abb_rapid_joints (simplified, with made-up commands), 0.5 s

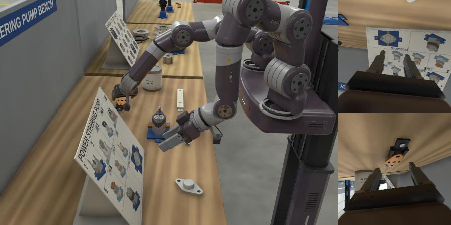R joints -7 73 12 57 110 -52 -50, 627 -282 50, 27 -72 -64, 94 35 0, 77. L joints 25 10 47 125 -33 -51 -2, 414 246 149, 75 -13 -65, 17 99 0, 52. Torso joints 865. Base. Camera 394 1160 729, 1 -89 -46, -100 -3 2
T_ROB_R: MoveAbsJ [-7.4,72.5,11.7,57.0,109.6,-52.5,-50.0], v10, fine, tool0;
T_ROB_R: g_MoveTo 77.0;
T_ROB_L: MoveAbsJ [24.7,9.9,47.5,124.9,-33.4,-51.4,-1.7], v10, fine, tool0;
T_ROB_L: g_MoveTo 51.7;
Set_torso [865.5];
Set_base [0.0,0.0,0.0];

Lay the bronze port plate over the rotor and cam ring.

T_ROB_R: MoveAbsJ [-4.7,77.5,10.3,52.6,108.3,-50.9,-51.6], v80, fine, tool0;
Set_base [0.0,-0.1,0.0];
